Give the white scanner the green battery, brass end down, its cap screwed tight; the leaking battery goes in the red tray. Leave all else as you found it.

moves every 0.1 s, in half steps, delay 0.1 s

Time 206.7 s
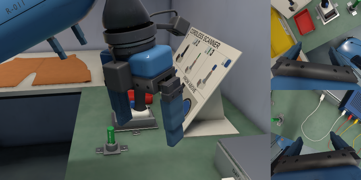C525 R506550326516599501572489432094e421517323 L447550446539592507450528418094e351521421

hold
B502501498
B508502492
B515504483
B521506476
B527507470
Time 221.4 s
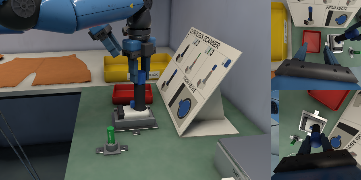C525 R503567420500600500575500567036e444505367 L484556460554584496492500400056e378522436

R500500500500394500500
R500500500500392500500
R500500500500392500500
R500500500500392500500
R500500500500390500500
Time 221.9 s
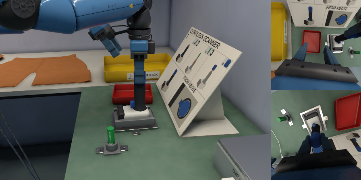C525 R503567420500600500483500598036e444505366 L484556460554584496492500400056e378522436

R500500500500390500500
R500500500500392500500
R500500500500392500500
R500500500500392500500
R500500500500392500500
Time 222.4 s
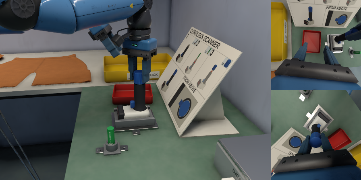C525 R503567420500600500406500535036e444505366 L484556460554584496492500400056e378522436

R500500500500392500500
R500500500500390500500
R500500502500390500500
R500500502500392498500
R500500500500392498500
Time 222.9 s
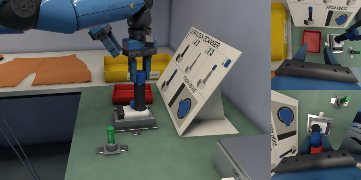C525 R503567420500600500422500437036e444505367 L484556460554584496492500400056e378522436

R500500500500392500500
R500500500500392500500
R500500500500392498500
R500500500500390498500
R500500500500398500511
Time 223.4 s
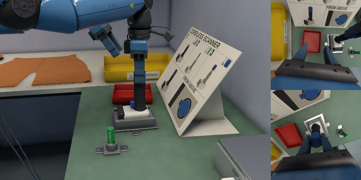C525 R503567420500600500515500401036e444505367 L484556460554584496492500400056e378522436

R500500500500438500500
R500500500500478498500
hold
hold
hold
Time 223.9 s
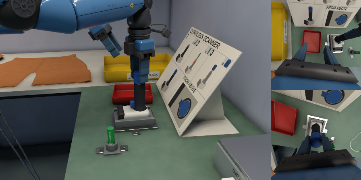C525 R503567420500600500551500414046e444505367 L484556460554584496492500400056e378522436

R500498500500508500500
R498498500500546500500
R500500500502588500500
R500500500502606500500
R500500500500608500500
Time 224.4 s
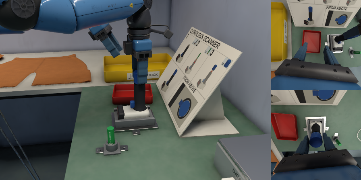C525 R504567420500600500508500400047e444505366 L484556460554584496492500400056e378522436

R498500500500608500500
R500500500500608500500
R500498500500608502500
R500498500500608502500
R500500500500610500500
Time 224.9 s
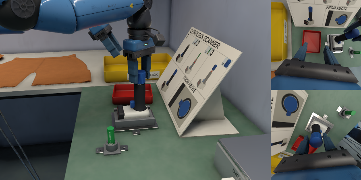C525 R503566420500600500419500442047e444505367 L484556460554584496492500400056e378522436

R500500500500610500500
R498498500500608500500
R500498500500608500500
R500500500500608500500
R500500500500608500500
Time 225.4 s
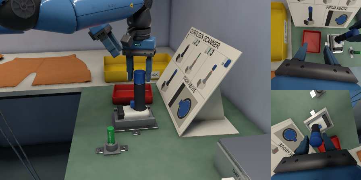C525 R503567420500600500409500541047e444505367 L484556460554584496492500400056e378522436

R500500500500608500500
R500500500500610500500
R500498500500610500500
R498498500500608500500
R498500500502608500500
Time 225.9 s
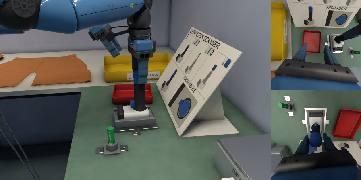C525 R503566420500600500489500599047e444505367 L484556460554584496492500400056e378522436

R500500498502608500500
R500500498500608500500
R500500500500602500500
R500500500500564500500
hold
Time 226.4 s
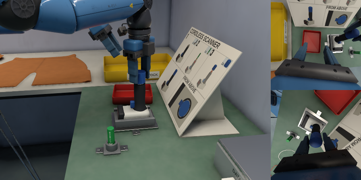C525 R503567420500600500575500566047e444505366 L484556460554584496492500400056e378522436

hold
R498498500500500500460
R498498500500500500460
R500500500500500500460
hold
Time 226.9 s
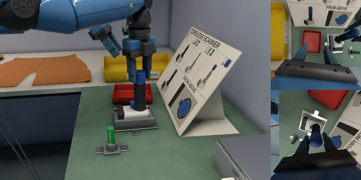C525 R503566420500600500578500563044e444505366 L484556460554584496492500400056e378522436

R500500500500500500463
hold
R500500500500492500500
R500500500500454500500
R500500500500412500500
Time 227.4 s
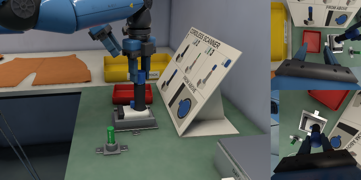C525 R503567420500600500573500568037e444505366 L484556460554584496492500400056e378522436

R500500500500394500500
R500500500500392500500
R500500500500392500500
R500500500500392500500
R500500500500392500500
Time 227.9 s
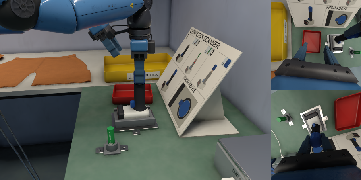C525 R503566420500600500482500598037e444505366 L484556460554584496492500400056e378522436

R500500500500392500500
R500500500500390500500
R500500500500390500500
R500500500500392500500
R500500500500392500500
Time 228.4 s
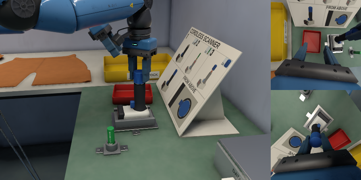C525 R503566420500600500406500535037e444505366 L484556460554584496492500400056e378522436

R500500500500392500500
R500500500500392500500
R500500500500392500500
R500500500500390500500
R500500500500390500500
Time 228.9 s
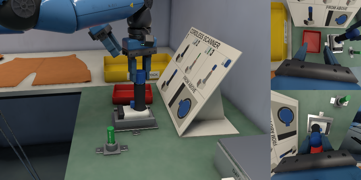C525 R503566420500600500422500437037e444505367 L484556460554584496492500400056e378522436

R500500500500392500500
R500500500500392500500
R500500500500392500500
R500500500500392500500
R500500500500398500510
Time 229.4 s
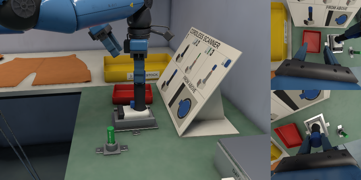C525 R503566420500600500514500401037e444505367 L484556460554584496492500400056e378522436

R500500500500436500500
hold
hold
hold
hold
hold
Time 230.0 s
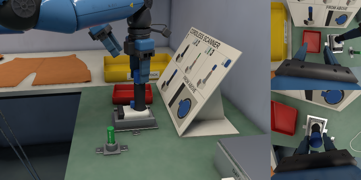C525 R503566420500600500550500414047e444505367 L484556460554584496492500400056e378522436

hold
R500498500
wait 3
R498500498500544500500
R498500498500588500500
R500500500500602500500
R500498500500604500500
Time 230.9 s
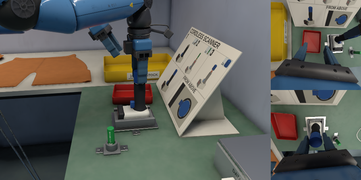C525 R503566419500600500510500401047e444505366 L484556460554584496492500400056e378522436

R500498500500606500500
R500500500500606500500
R500500500500606500500
R500500500500606500500
R498500500500604500500
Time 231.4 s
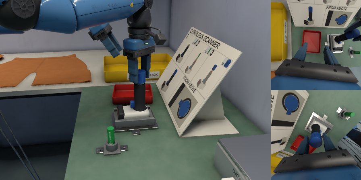C525 R503566420500600500421500438047e444505366 L484556460554584496492500400056e378522436

R498500500500604500500
R500498500500606500500
R500498500500606500500
R500500500500604500500
R500500500500604500500
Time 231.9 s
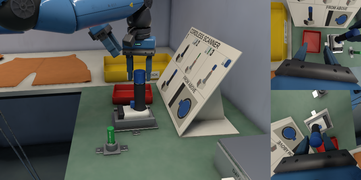C525 R503566420500600500406500534047e444505366 L484556460554584496492500400056e378522436

R500500500500606500500
R500498500500606500500
R498500500500604500500
R500500500500604500500
R500500500500606500500
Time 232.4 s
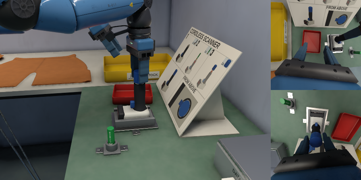C525 R503566420500600500477500597047e444505367 L484556460554584496492500400056e378522436

R500498500502606500500
R500498500502604500500
R500500498500598500500
R498500500500560500500
R498500500500520500500
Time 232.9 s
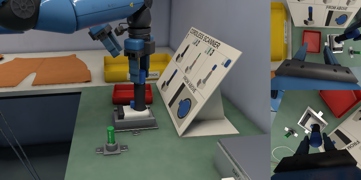C525 R503566419500600500565500576047e444506366 L484556460554584496492500400056e378522436

hold
R500500500500500500460
R500498500500500500460
R500498500500500500460
hold
R500500500500500500462
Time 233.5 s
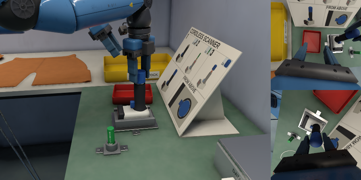C525 R503566420500600500568500573037e444505366 L484556460554584496492500400056e378522436

hold
R500500500500492500500
R500500500500454500500
R500500500500416500500
R500500500500398500500
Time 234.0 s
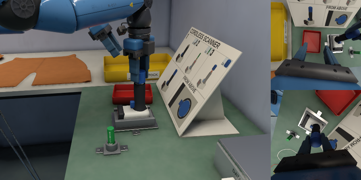C525 R503566420500600500549500587036e444505366 L484556460554584496492500400056e378522436

R500500500500396500500
R500500500500396500500
R500500500500394500500
R500500500500394500500
R500500500500394500500
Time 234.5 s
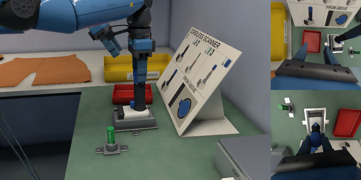C525 R503566420500600500453500588036e444505366 L484556460554584496492500400056e378522436

R500500500500396500500
R500500500500396500500
R500500500500394500500
R500500500500394500500
R500500500500394500500
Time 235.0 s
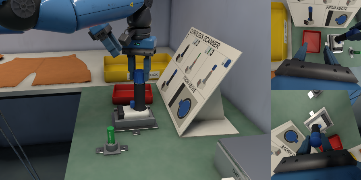C525 R503566420500600500400500508036e444505366 L484556460554584496492500400056e378522436

R500500500500396500500
R500500500500396500500
R500500500500394500500
R500500500500394500500
R500500500500394500500
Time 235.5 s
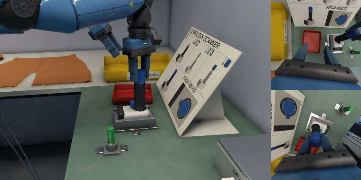C525 R503566420500600500440500420036e444505367 L484556460554584496492500400056e378522436

R500500500500396500500
R500500500500396500500
R500500500500394500500
R500500500500402500500
R500496500500440500500
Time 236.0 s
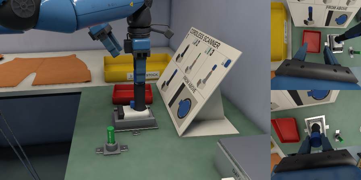C525 R503566420500600500535500406036e444505367 L484556460554584496492500400056e378522436

R498492500500478500500
R498486500
R500482498
R500484498
R500490500
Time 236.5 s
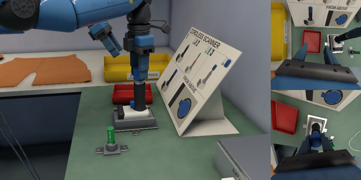C525 R503563419500600500551500414036e444505366 L484556460554584496492500400056e378522436

hold
hold
R500498500
hold
hold
R500494500
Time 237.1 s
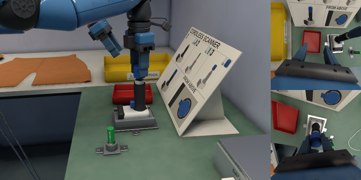C525 R503562420500600500551500414036e444505367 L484556460554584496492500400056e378522436

R500486498 L500498498
R501474494500502498500 L505498491500502500500
R502466486500504496500 L510498479500506500497
R508464467503510492500 L521496460500510500500
R513468443503516488500 L531494443500514500500
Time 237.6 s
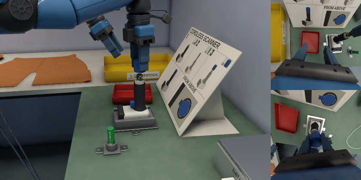C525 R504555416504600501548499412036e442507364 L487556456554584494488500401053e380522437

R519476422506520483500 L538494428498518500500
R523482406506524479500 L544494418498522500500
R526486398509528477500 L546492415498522498500
R526486396511528477500 L546492415498522498497
R524484398511526477500 L544494418498520496500
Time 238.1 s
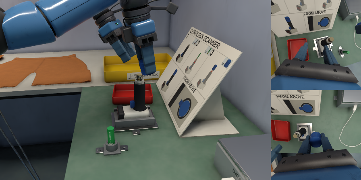C525 R510549391524597506526500403036e431516348 L498554434552583483469499405050e390521437

R524484398511526475500 L539494424498518496500
R526484398513528475500 L531498439498516498500
R526484400515526478500 L523504456500512498500
R520486410514522480500 L513508477500506498500
R517488423512518483500 L505508491
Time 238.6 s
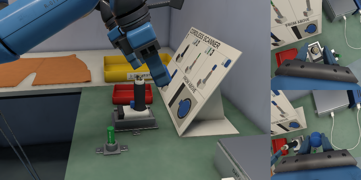C525 R517545363545589510503510401036e418521336 L506555419552582476458500409050e397520435

R512490445508514487500 L500506498
R508492467505508493500 L500504502
R504496486502504496500
L500502500500502500500
L500500500
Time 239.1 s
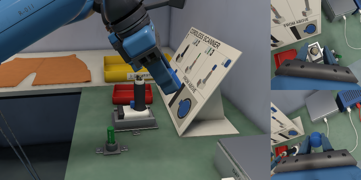C525 R519543355552585510496514401036e415521334 L506556419552582475457500410050e397520435

R500500500
hold
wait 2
L498498498
hold
hold
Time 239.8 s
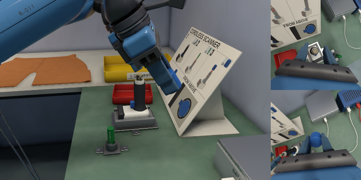C525 R519543355552585510496514401036e415521334 L506556419552582475457500410050e397520435

hold
L498504500500500500497
L498512500
L498520500
L496524498500500500488
L496526498
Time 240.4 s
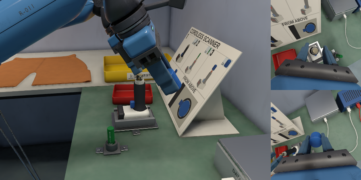C525 R519543355552585510496514401036e415521334 L506559418552582475457500410035e396520435

L498524500
L498518500
L498510500
L500506500
hold
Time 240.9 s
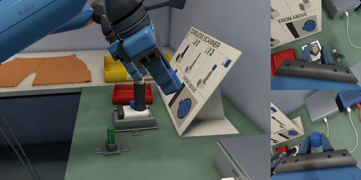C525 R519543355552585510496514401036e415521334 L505564418552582475457500410035e395520435

L500498500
L500498500500500500465
hold
hold
hold
hold
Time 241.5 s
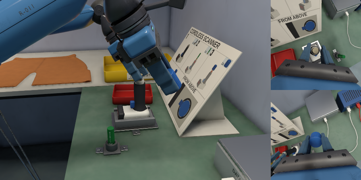C525 R519543355552585510496514401036e415521334 L506564418552582475457500410026e396520435

hold
hold
hold
L498492500
L498482500
L500468500
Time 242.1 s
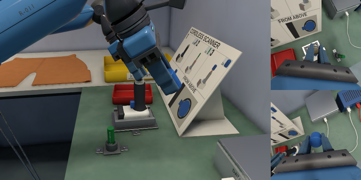C525 R519543355552585510496514401036e415521334 L505563418552582475457500410017e395520435

L500454500
L500442500
L500440504500498500500
L496454516500496504500
L492476531501494510500
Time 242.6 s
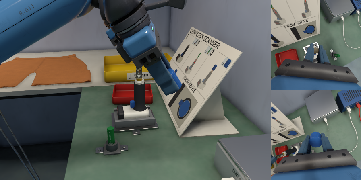C525 R519543355552585510496514401036e415521334 L505549419552582476458500409017e398520435

L490508551502490516500
L486534571504486521500
L482552585503482523500
L480560590505480525500
L477564592507478525500
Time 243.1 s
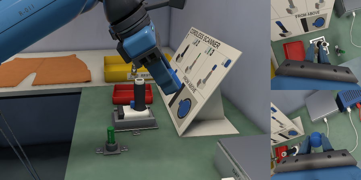C525 R519543355552585510496514401036e415521334 L502556437539591483470495405017e401519439

L477562592509478523500
L480560586509480523500
L481558576508482521500
L487550561506486515500
L489540541507490509500
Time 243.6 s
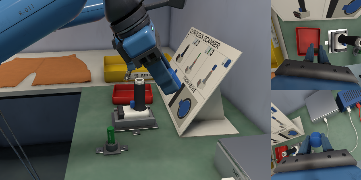C525 R519543355552585510496514401036e415521334 L496573460520598495489498401017e407517444

L496526522
L497514506502498502500
L498506500
hold
hold
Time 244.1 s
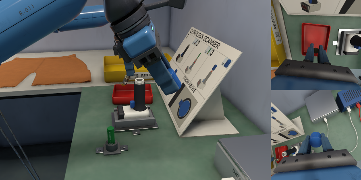C525 R519543355552585510496514401036e415521334 L495579464517598499493500400017e408516444

L500498500
L500500500500500500508
L502508500
L502518500
L504530500
L506542503
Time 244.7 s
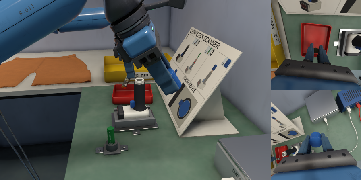C525 R519543355552585510496514401036e415521334 L496583464517599499493500400018e409516444

L508542503500500498500
L510534501500500496500
L516528500499500494500
L524524499499500490500
L525526497500500486500
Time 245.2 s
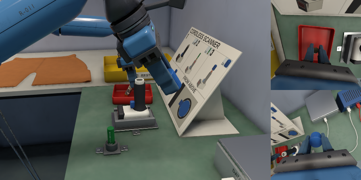C525 R519543355552585510496514401036e415521334 L500592465522598498493500400018e413514446

L523532497500500484500
L518536498498500486500
L514534500497500488500
L508526501499500490500
L504516500501500494519
